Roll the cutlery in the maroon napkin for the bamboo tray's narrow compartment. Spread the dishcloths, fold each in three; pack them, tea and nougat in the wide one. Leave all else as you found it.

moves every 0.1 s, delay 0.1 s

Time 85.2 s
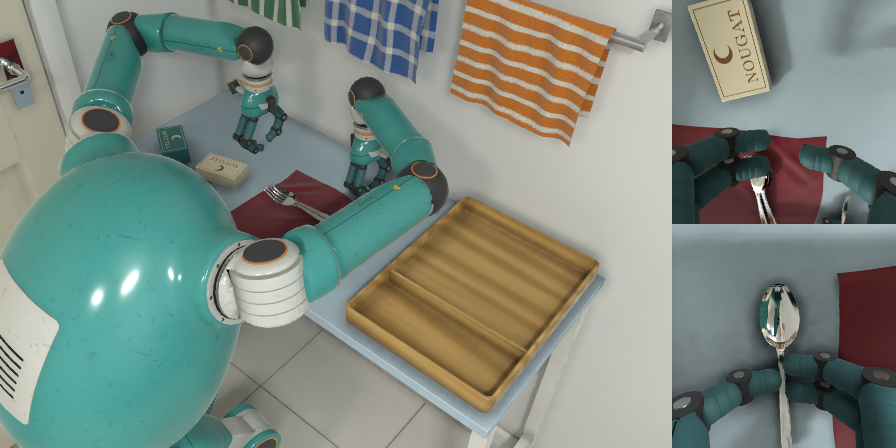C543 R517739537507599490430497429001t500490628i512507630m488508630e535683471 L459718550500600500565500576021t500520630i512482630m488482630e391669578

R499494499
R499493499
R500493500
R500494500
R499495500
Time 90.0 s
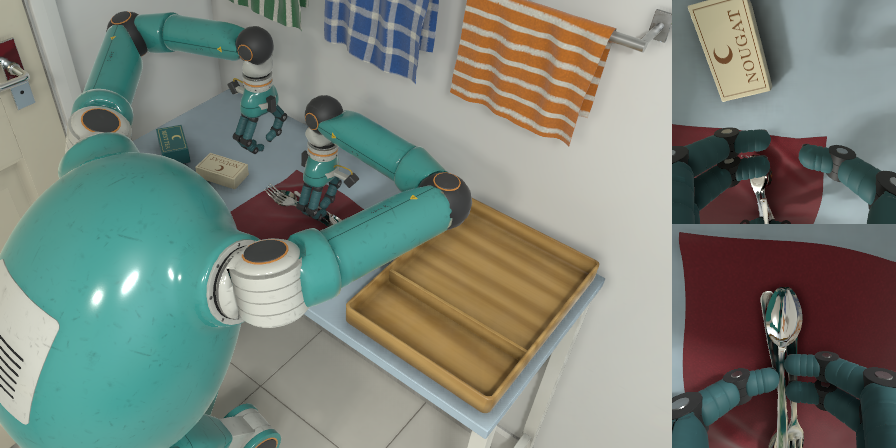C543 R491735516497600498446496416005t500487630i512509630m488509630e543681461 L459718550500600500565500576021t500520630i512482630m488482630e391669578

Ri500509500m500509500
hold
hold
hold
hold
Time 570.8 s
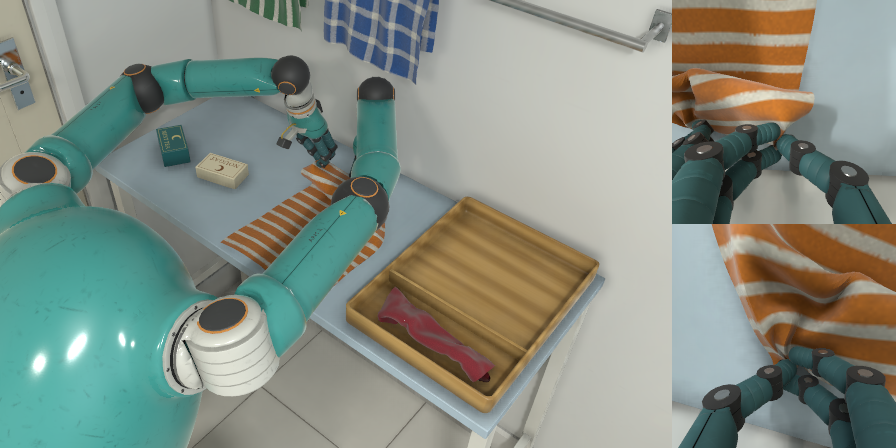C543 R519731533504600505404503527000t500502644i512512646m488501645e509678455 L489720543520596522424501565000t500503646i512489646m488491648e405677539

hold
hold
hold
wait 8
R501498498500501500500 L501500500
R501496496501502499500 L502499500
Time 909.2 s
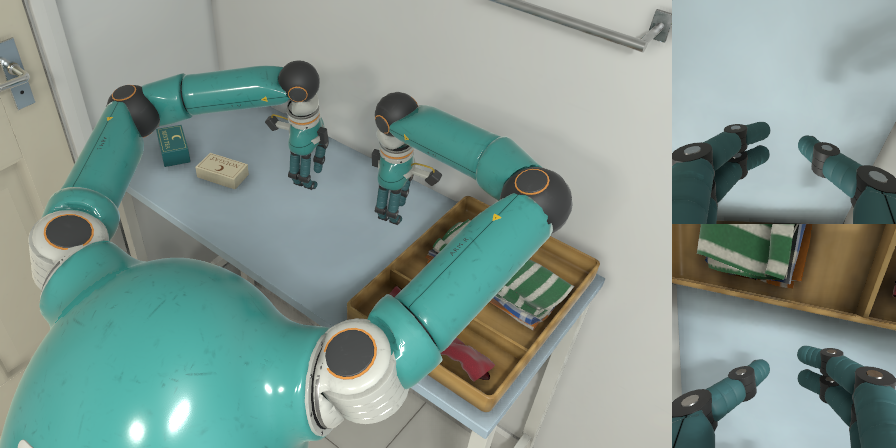C543 R524712497508599515458517411024t500479646i512520647m488519646e566648424 L483713521508599515542483589024t500521645i512480646m488480646e409669506

B511535537
B510533535
B510531533
B509528529
B508524526
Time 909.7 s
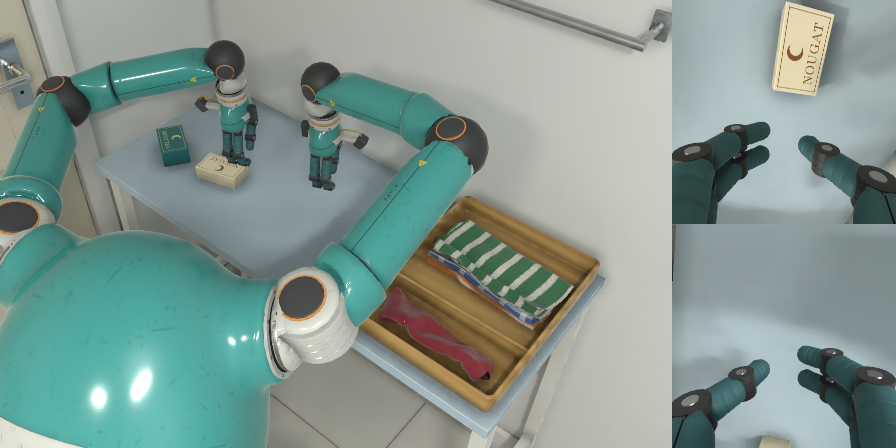C543 R492712520506599516471517406024t500479646i512520647m488519646e543648454 L449712538506599516530483594024t500521645i512480646m488480646e377669513

B507521522
B505517518
B504512513
B503508509
hold
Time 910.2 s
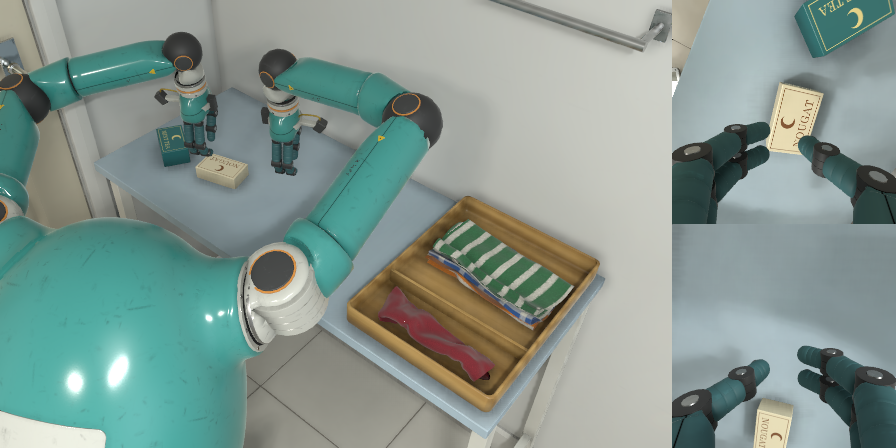C543 R474712530505598517478517404024t500479646i512520647m488519646e528648469 L430712544504599516523483596024t500521645i512480646m488480646e358669515

hold
hold
hold
hold
R499500501500504500500t500497500i500503500m500504500 L497501503499498500500t500504500i500496500m500496500
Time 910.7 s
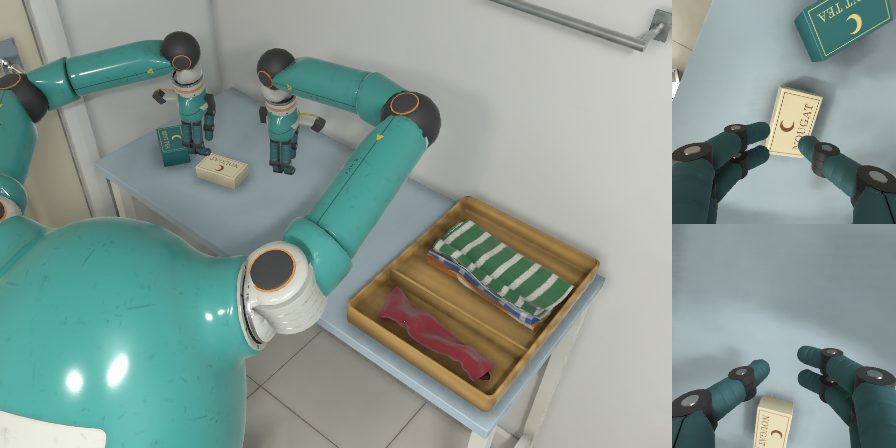C543 R474712530504598517478517404024t500479646i512520647m488519646e527648470 L429712545504599516523483596024t500521645i512480646m488480646e356668515

R498500502499509501500t500489500i500512500m500512500 L495501506499497500500t500512500i500488500m500488500
R497501503499514502500t500481500i500520500m500520500 L492501510499495500500t500520500i500480500m500480500
R496501503499517502500t500475500i500525500m500525500 L489501513498494500500t500525500i500475500m500475500
R495501503499518501500t500473500i500527500m500527500 L488502513498493500500t500527500i500473500m500473500
R495500504499518501500t500473500i500528500m500528500 L489502513498493500500t500525500i500472500m500472500
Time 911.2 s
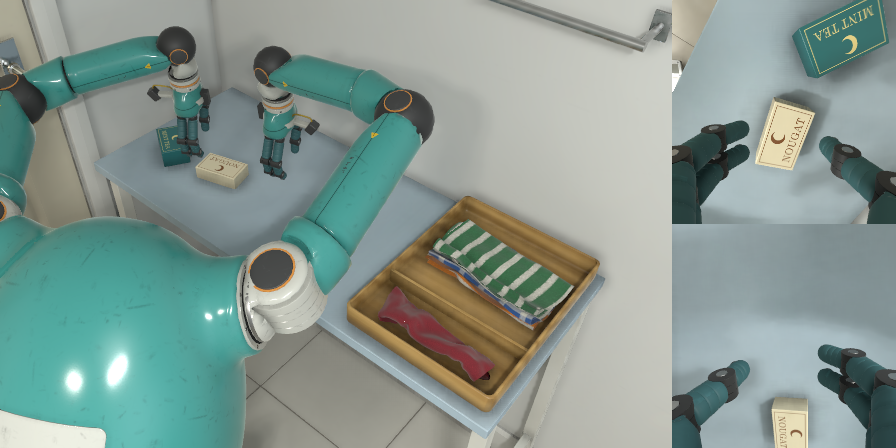C543 R472712531505599514456515411067t500457646i512541647m488541647e525648472 L425713549503599514515486598069t500544646i512458647m488458647e355669515

R496501504498518502500t500474499i500522500m500526499 L489501514498493500500t500527500i500473500m500473500
R497501504498519502500t500484499i500517499m500517499 L489501514498494500500t500520499
R496501503499519502500t500492499 L489502513498494500500i500490499m500490499
R495500503499518502500 L489502513499493500500
R496500503499518502500 L489502513499493500500t500500499
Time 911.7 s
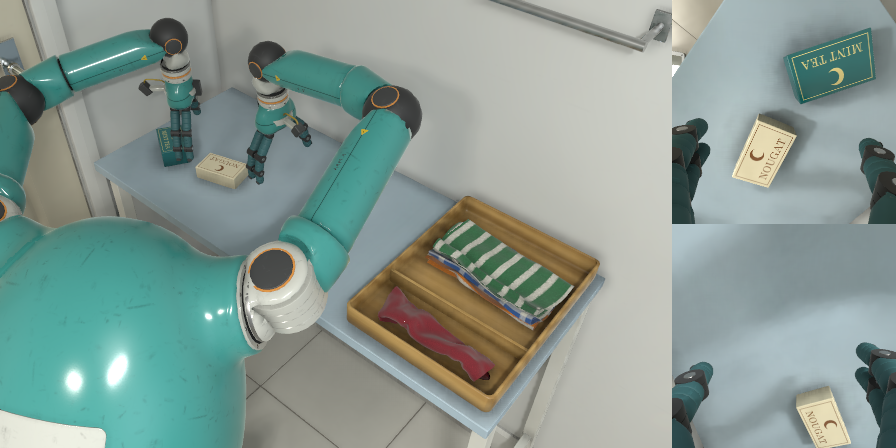C543 R470713533506599510427511432125t500429646i512570647m488571646e521649475 L419714557502599510502490599126t500575646i512426647m488426647e354669515

R496501503499518502500 L489502513498493500500t500499500
R496501504499518501500 L489502513498493500500
R496501504499518501500e491496503 L489501513498494500500
R496501503499518502500 L489501513498494500500
R496500503499518502500 L489501513498493500500
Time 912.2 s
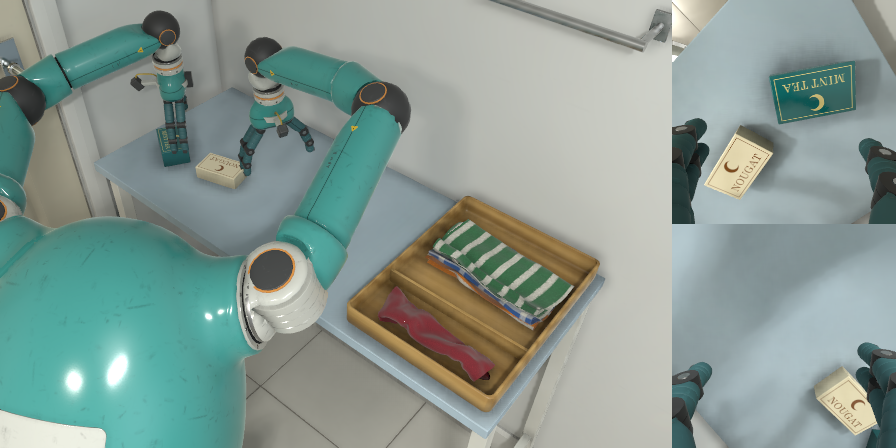C543 R468713535505600506408507461126t500428645i512571647m488571646e516648477 L413715564501600506489494599126t500575645i512426647m488426647e355670515

R496501504498518502500 L490502513498493500500
R496501504498518502500 L490502513499494500500
R496501503499518502500 L489502513499494500500
R496501503499518502500 L489501513498493500500
R496501503499517502500 L490501512498494500500
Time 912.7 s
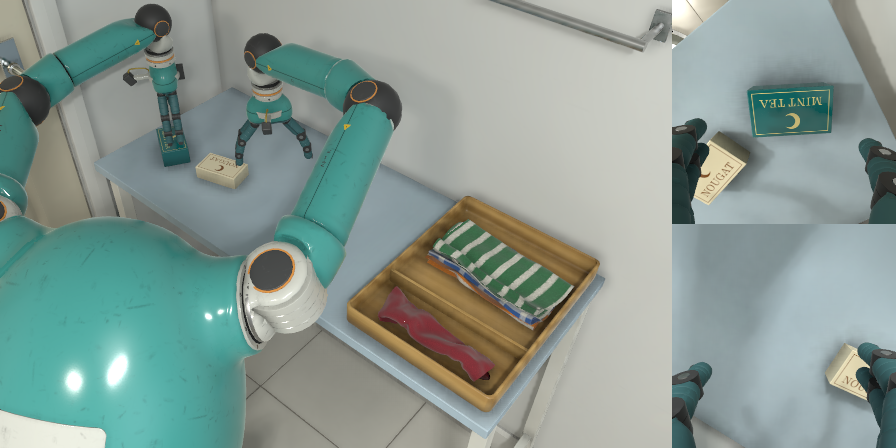C543 R465714537502600502400502496126t500428645i512571647m488571646e513649479 L407716571500600502476498597126t500575645i512426647m488426647e357670515

R497501503499515501500 L491501511499495500500
R498500502499511501500 L493501508499496500500
R499500501500508501500 L495501505499497501500
R499500501500504501500
L499500501
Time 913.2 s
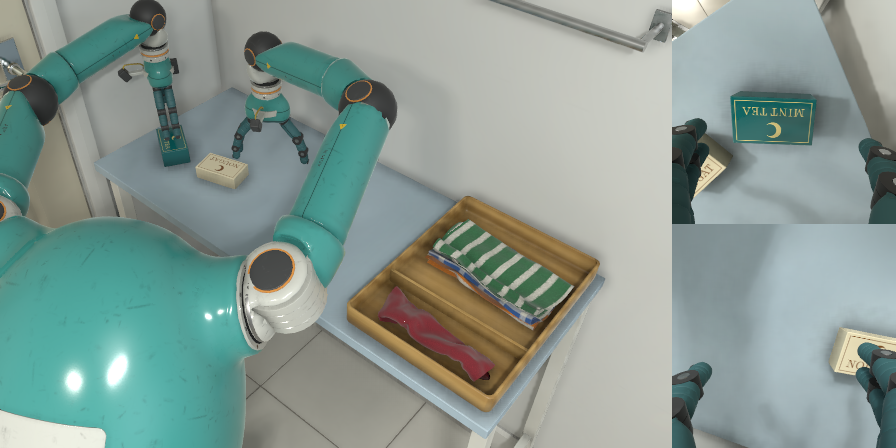C543 R464714538500600500402500518126t500428645i512571647m488571646e511649479 L403716575500600500469500595126t500575645i512426647m488426647e360670515

hold
hold
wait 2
R501500499
hold
hold
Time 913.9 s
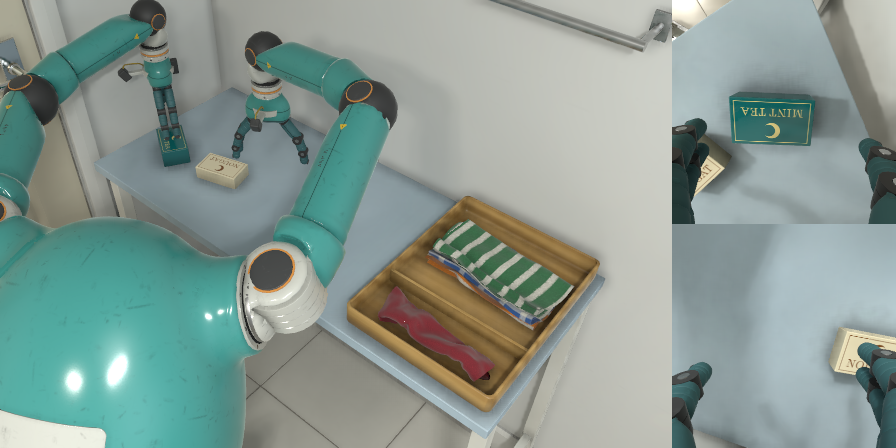C543 R464714538500600500402500518126t500428645i512571647m488571646e512649479 L403716576500600500469500595126t500575645i512426647m488426647e361670515

hold
L501504497t500495500i500505500m500505500
L502509493500499499500
L503513492t500495500i500505500m500505500
L503516492i500499500m500499500
L502519495t500492503i500506502m500506502
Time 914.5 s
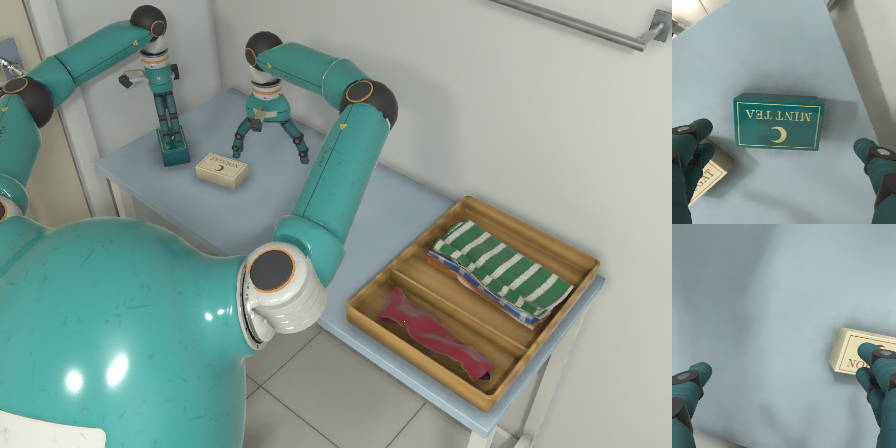C543 R464714538500600500402500518126t500428645i512571647m488571646e512649479 L403720573500600500468500595121t500570646i512431647m488431647e358672515

L500519499t500499500i500503500m500503500
L500519500t500494501i500506501m500506501
L500517500t500484502i500512502m500512502
L500514500t500499500i500501500m500501500
L500509500t500493501i500506501m500506501
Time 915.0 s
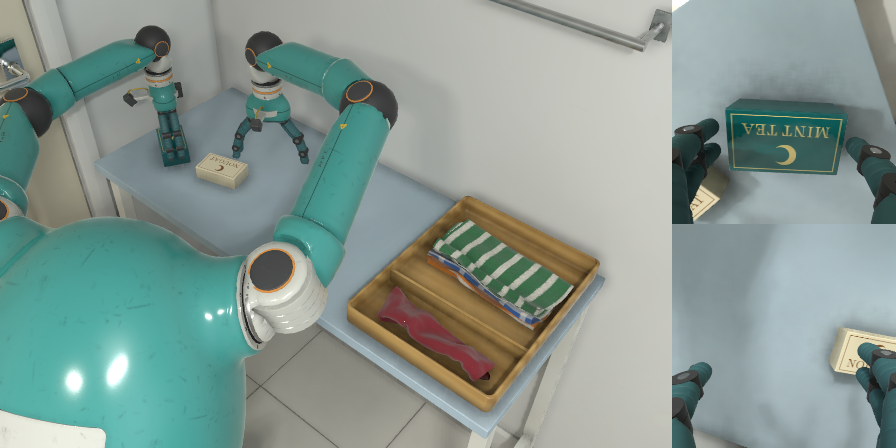C543 R464714538500600500402500518126t500428645i512571647m488571646e512649479 L404730572500600500468500595106t500561647i512438648m488438648e356677515

L500505500t500511497i500493498m500493498
hold
hold
Lt500503499
Lt500493500i500503499m500503499
